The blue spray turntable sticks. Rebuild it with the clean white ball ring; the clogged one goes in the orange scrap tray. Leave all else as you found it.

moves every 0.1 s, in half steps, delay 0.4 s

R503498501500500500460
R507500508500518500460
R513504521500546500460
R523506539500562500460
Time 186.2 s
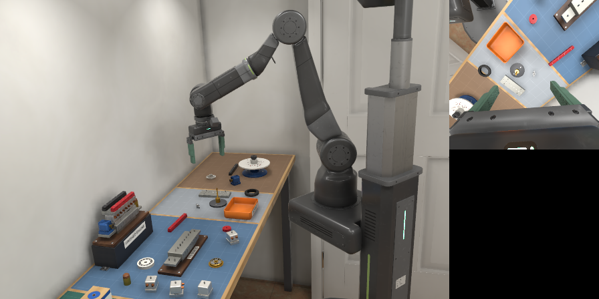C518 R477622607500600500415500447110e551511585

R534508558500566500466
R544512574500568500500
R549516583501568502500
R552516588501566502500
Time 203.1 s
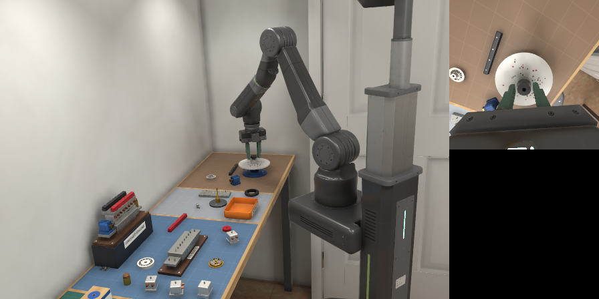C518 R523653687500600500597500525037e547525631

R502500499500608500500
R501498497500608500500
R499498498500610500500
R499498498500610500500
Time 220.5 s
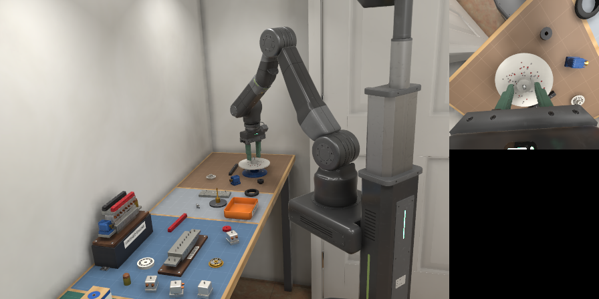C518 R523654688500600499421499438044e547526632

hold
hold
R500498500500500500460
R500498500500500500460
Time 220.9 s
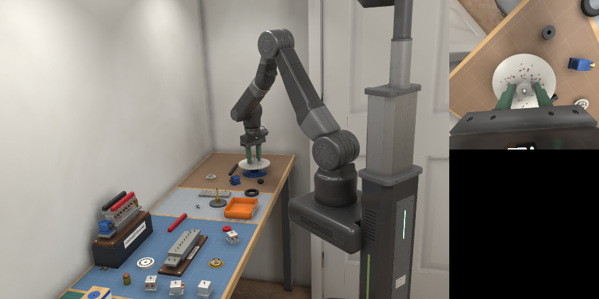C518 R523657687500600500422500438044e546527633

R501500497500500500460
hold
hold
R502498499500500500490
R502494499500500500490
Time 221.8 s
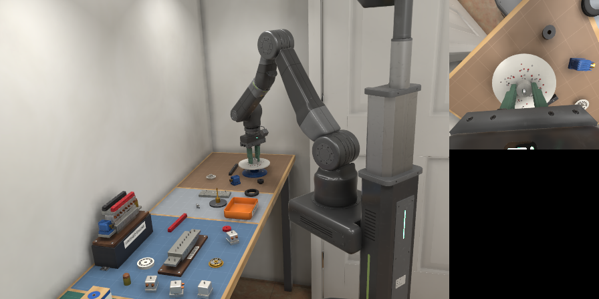C518 R523658688500600500422500438031e546527633

R502456499
R506458511
R511464532
R516476556
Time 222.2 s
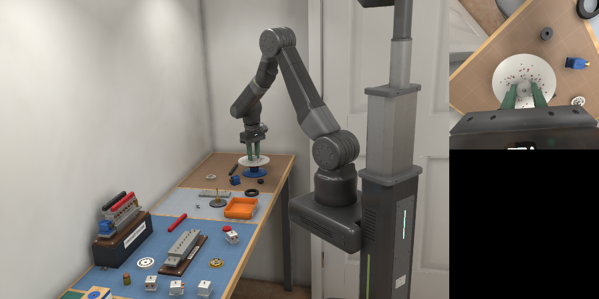C518 R523654687500600500422500438031e547525631

R523488577
R527496586
R525498589
R526508584
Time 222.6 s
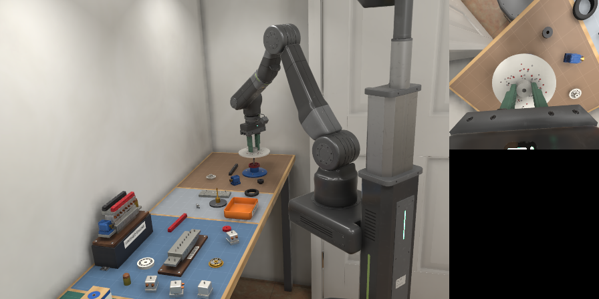C518 R524645693500600500422500438031e551523629

R523528577
R517552558
R509572528
R503574508
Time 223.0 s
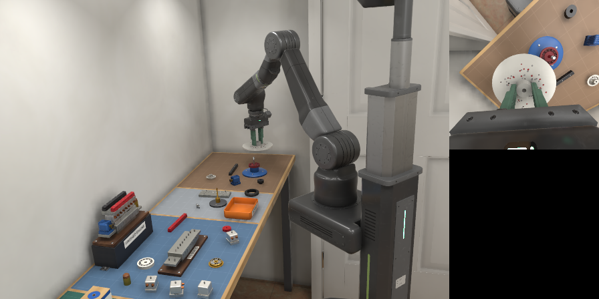C518 R529644709500600500422500438031e552529640

R502562499
R501546497
R501532497
R499520498
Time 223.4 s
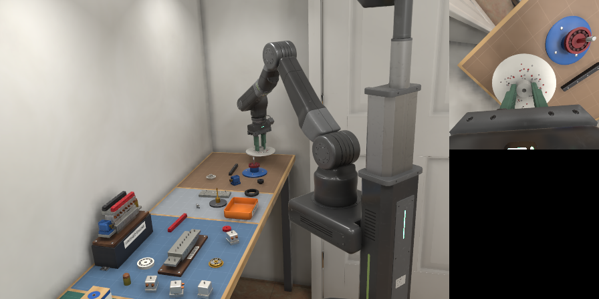C518 R533655722500600499422500438031e551539652

R499512498
R499506498
hold
R501498497
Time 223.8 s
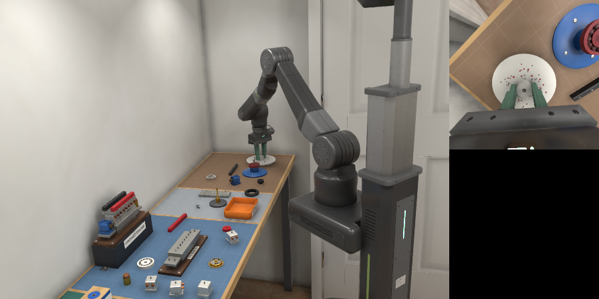C518 R533667722500600500422500438031e549544656

hold
hold
R499498498500500500532
hold
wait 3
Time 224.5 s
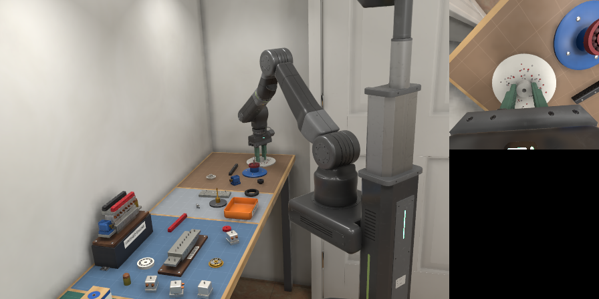C518 R533669722500600500422500438031e548545657

hold
R502494499
R502488499
R501478497
R501468497
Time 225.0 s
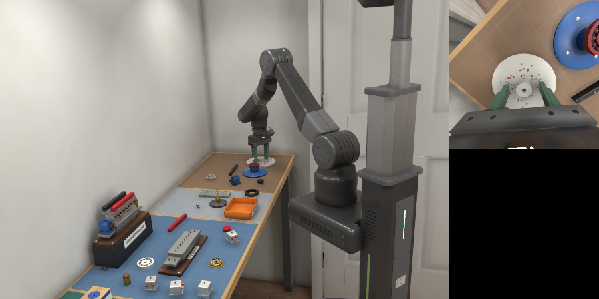C518 R533669722500600500422500438063e548546657

R499456498
R499444498
R496432482
R490424457
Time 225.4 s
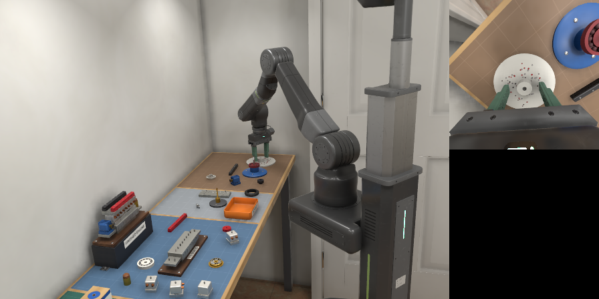C518 R533667722500600500422500438063e549544656

R480438429
R473470406
R472494396
R471504394
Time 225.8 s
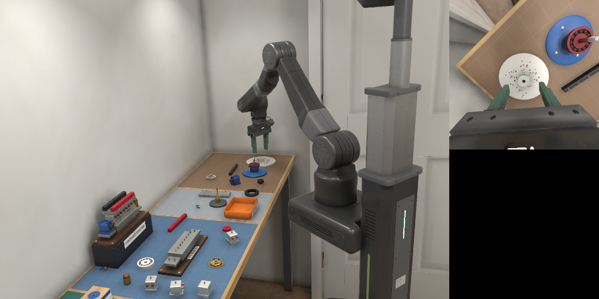C518 R533656722500600500422500438063e551538651

R476518409
R484538438
R491546467
R497544486
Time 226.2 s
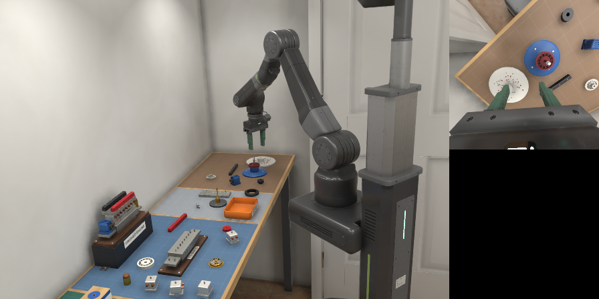C518 R528646705500600500422500438063e551527636

R501536496
R502528499
R502522499
R500514500
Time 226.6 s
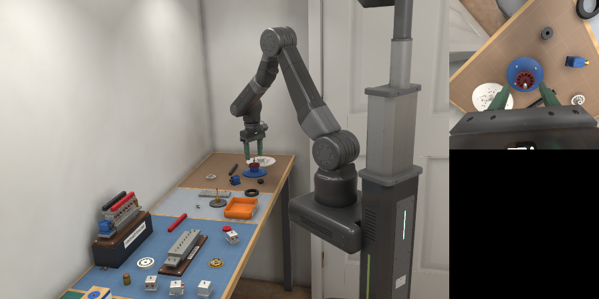C518 R523653688500600500422500438063e547525631

R501506497
R501502497
hold
hold
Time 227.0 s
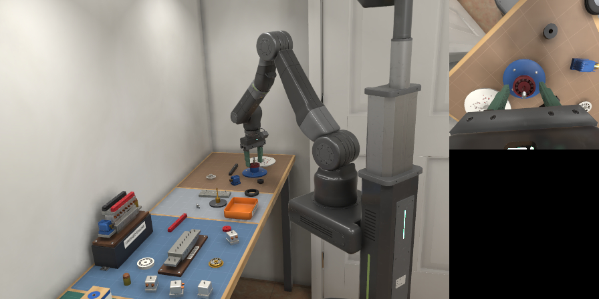C518 R523661688500600500422500438063e544529635

R502498499500500500460
R502498499500500500460
R500498500500500500460
R500498500500500500460
R501498497500500500490
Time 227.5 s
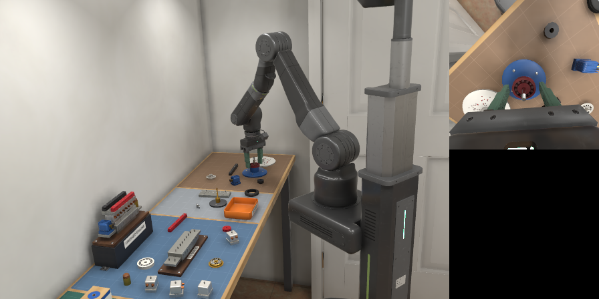C518 R523662687500600500422500438063e544529635

R501492497501500502490
R501482497501500502490
R502470499500500500500
R500462500
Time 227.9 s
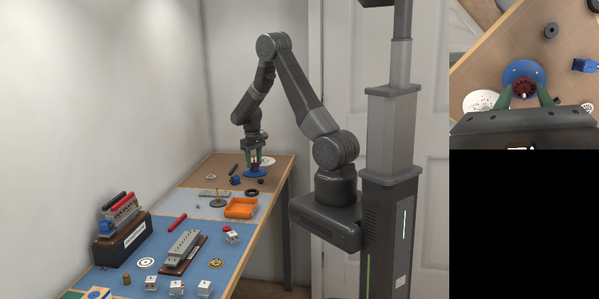C518 R523662688500600500422500438049e544529635

R500452500
R500446494
R495454466500496500500
R489466436500494500500
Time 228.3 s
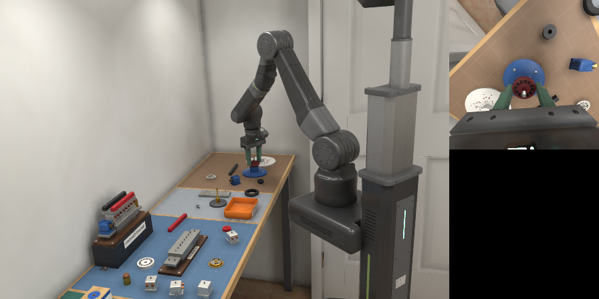C518 R523658687500600500422500438049e546527633

R485480412500494500500
R483492398500492500500
R480498395500492500500
R480498395498492501500
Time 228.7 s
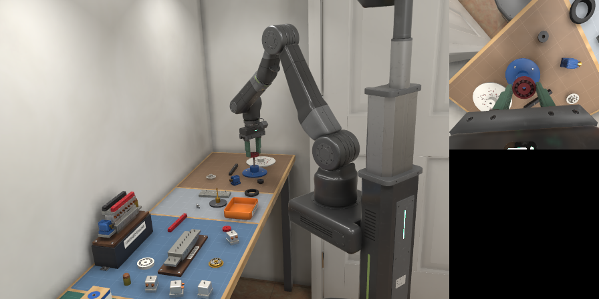C518 R522648685500600500423500437049e549522627

R482498394498494501500
R484500394500494500500
R482500394500492500500
R482498394498492501500
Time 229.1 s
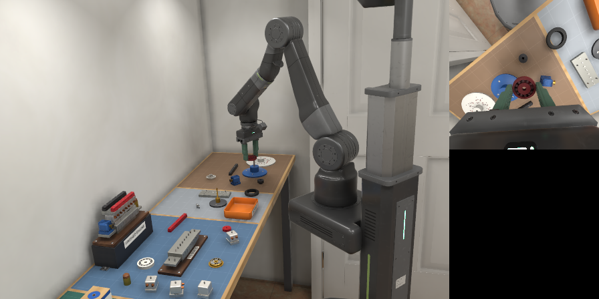C518 R518645664500600501426501432049e551516613

R482498394498492501500
R482500394498492501500
R480500395498492501500
R480500395498494501500
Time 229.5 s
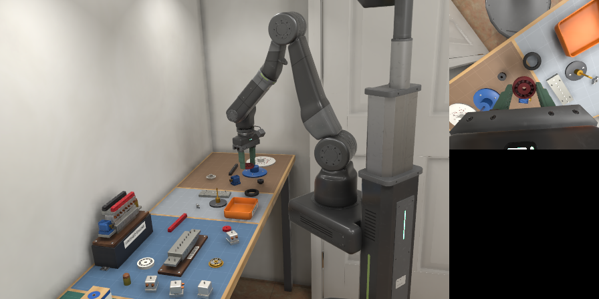C518 R513645640500600501430501429049e552512601

R480510397498494501500
R482522403498492501500
R487540429498492501500
R492554456498492501500
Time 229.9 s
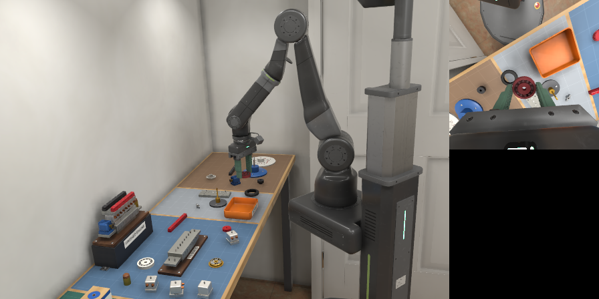C518 R509645617500600501435501424049e554511590

R495548478498492501500
R497530492498494501500
R502514499
hold
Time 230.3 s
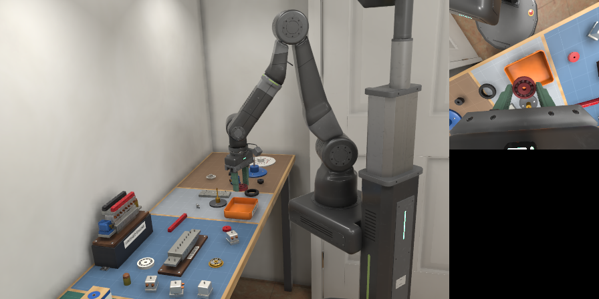C518 R505650596500600501439501421049e549512581

hold
R501498502
hold
hold
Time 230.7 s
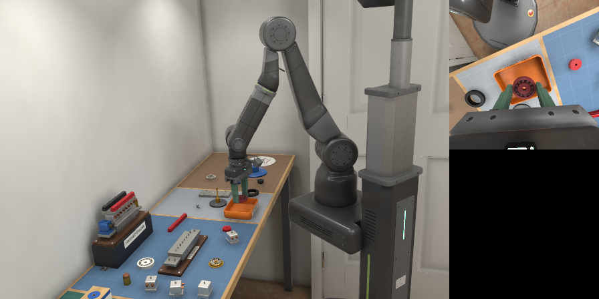C518 R504658593500600500442500418049e541515580

hold
R501500504
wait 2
R502498499
hold
R502506499
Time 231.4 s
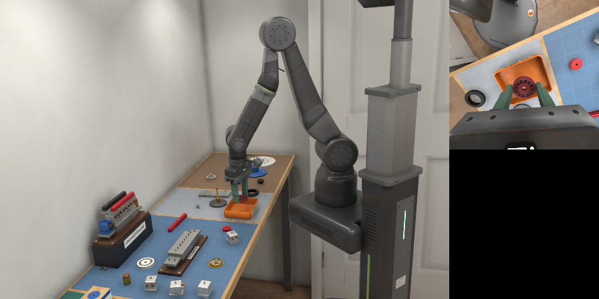C518 R504658594500600500442500418049e541516580

R503520501
R503530501
R501534502
R500532500503498501500
R502526499
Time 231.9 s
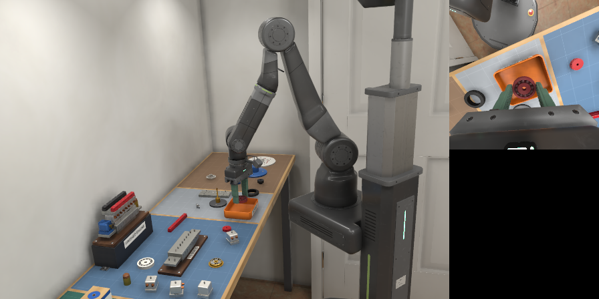C518 R504659594500600500442500418049e540516580

R502518499500500500500
R501512502
hold
hold
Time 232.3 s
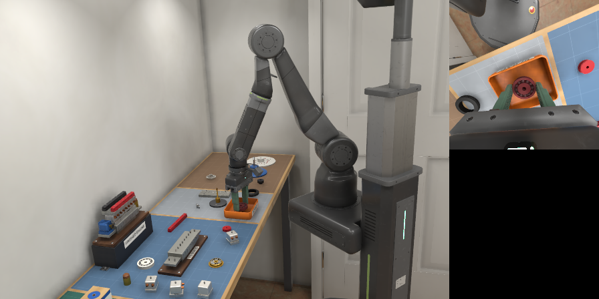C518 R504666594500600500443500418049e532520579

R502500499
hold
hold
R503500501500500500511
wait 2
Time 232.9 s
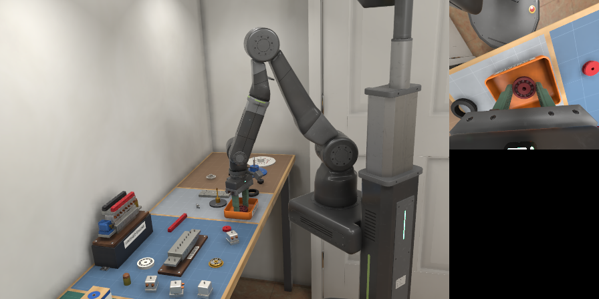C518 R504669594500600500443500418049e528522579

hold
R501496502
R501490502
R502482499
R502476499
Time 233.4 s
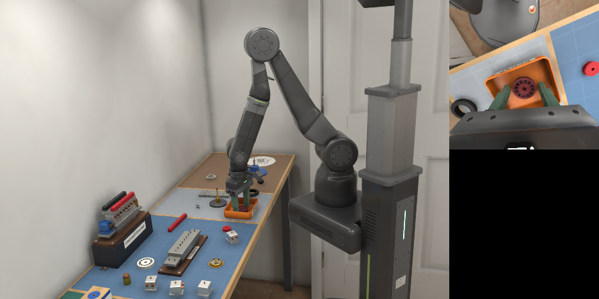C518 R504669594500600500443500418060e528522579

R502470499
R503464501
R499456498500498500500
R494446494500496500500
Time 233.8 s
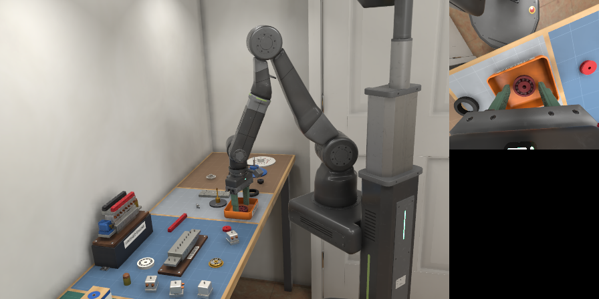C518 R504667594500600500443500418060e531521579

R477446476500494500500
R454456450500492500500
R434472429500492500500
R425488420500492500500
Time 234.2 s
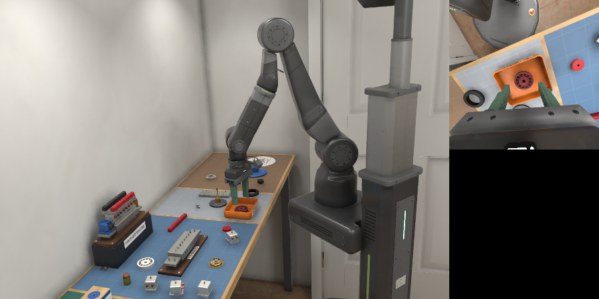C518 R504658593500600500444500417060e539516579

R420498419498492501500
R420500417498492501500
R422500416498492501500
R422498416498494501500
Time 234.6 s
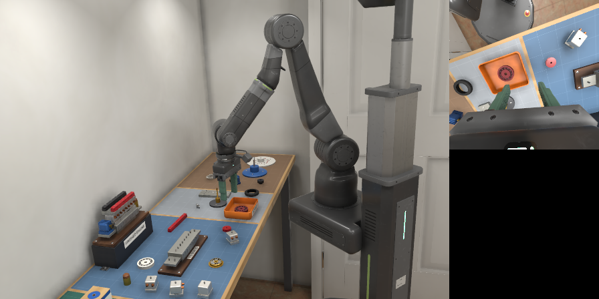C518 R492649581500600501448501414060e545514575

R422498416500494500500
R422500416500492500500
R420500417498492501500
R420498417499492503500
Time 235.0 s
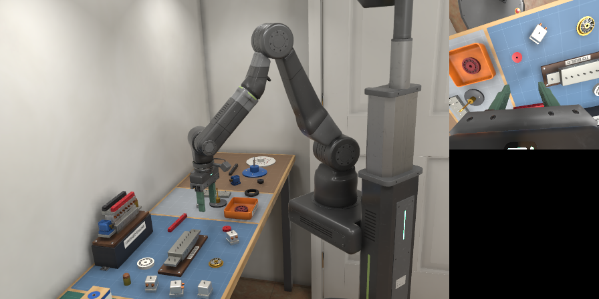C518 R476650565500600500453500412060e535519566

R422498416499492503500
R422500418498494501500
R423504420498494501500
R426510423500492500500
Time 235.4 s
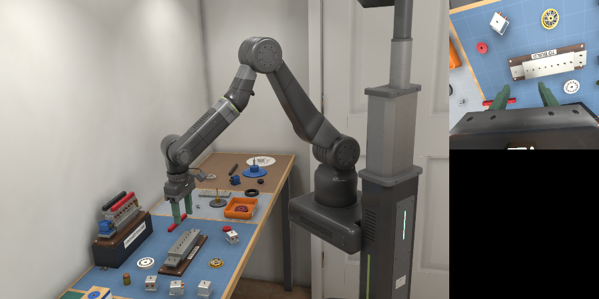C518 R456649544501600500458501409060e525528557

R441522437501492502500
R461538460499492503500
R481538481498492501500
R494528494498494501500
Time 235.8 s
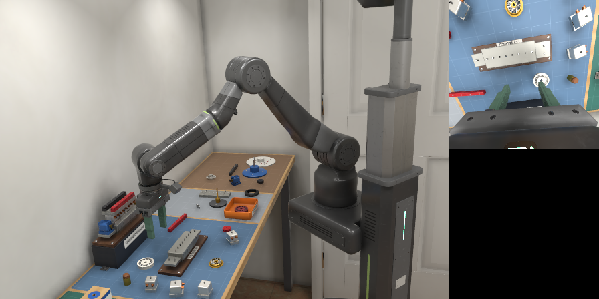C518 R438650525500600500464501407060e515540547

R500514500498496501500
hold
R501500502501498502500
hold
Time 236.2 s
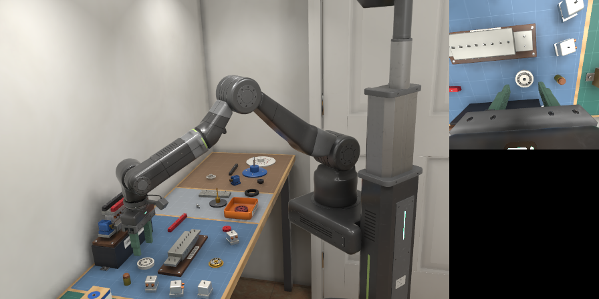C518 R430658517500600500469501405060e508552540

R502498499500500500500
hold
hold
R501512502
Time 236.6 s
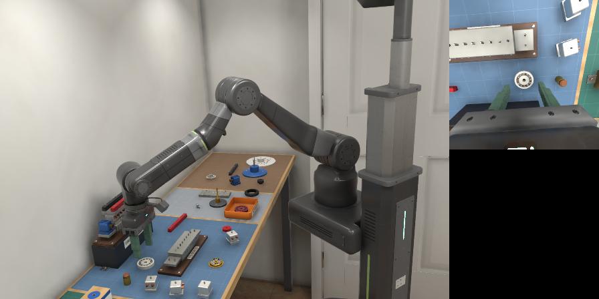C518 R430659517500600500471500404060e507553540

R501526502
R501534502
R503534501
R503530501
R503522501
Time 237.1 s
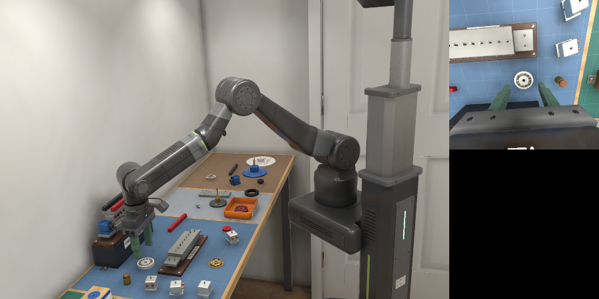C518 R430660517500600500471500404060e507554540

R503516501
R501510502
hold
hold
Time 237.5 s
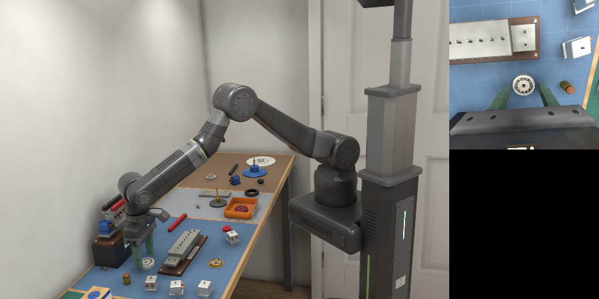C518 R430667517500600500471500404060e505557539

hold
hold
R502500499500500500460
R502500499500500500460
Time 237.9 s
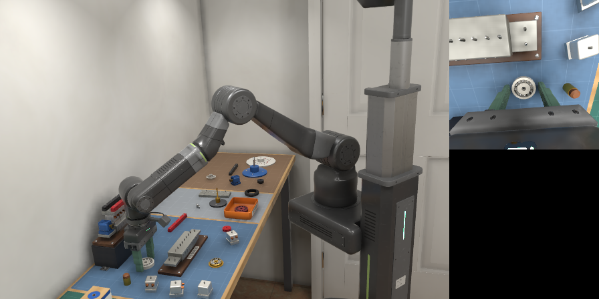C518 R430670517500600500471500404060e504559538

R501498502500500500460
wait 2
R502500499498500501490
R502498499498500501490
R503492501500500500490
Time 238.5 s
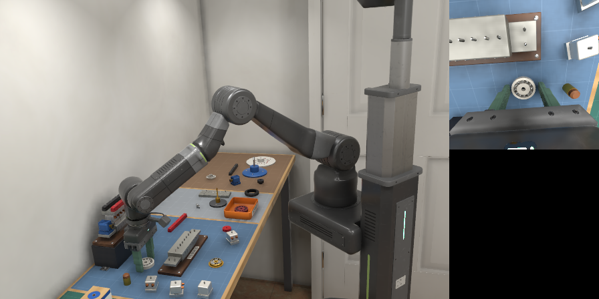C518 R430670517500600500471500404060e504559538

R501484502
R501474502
R501466502
R503454501
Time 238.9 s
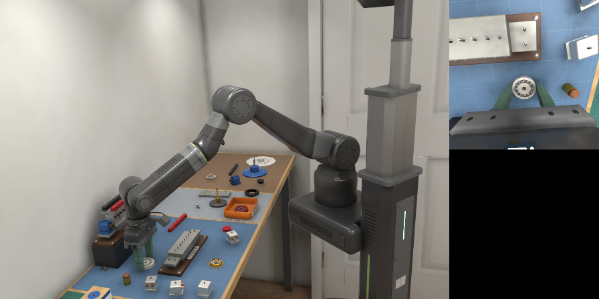C518 R430670517500600500471500404049e504559538

R503440503
R508422512
R516412528
R533434563
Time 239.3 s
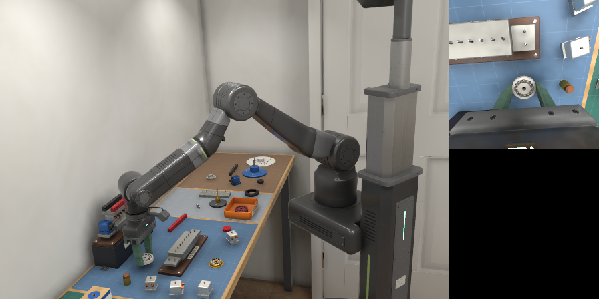C518 R430665517500600500471500404049e506556539

R550466593
R557486608
R558494609
R559498609
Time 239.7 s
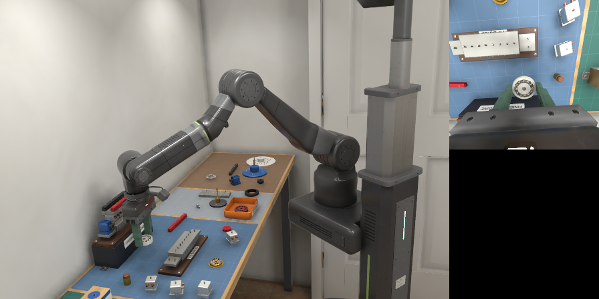C518 R432652519500600500471500404049e511547543

R559500609
R559500609
R559498609
R559498609
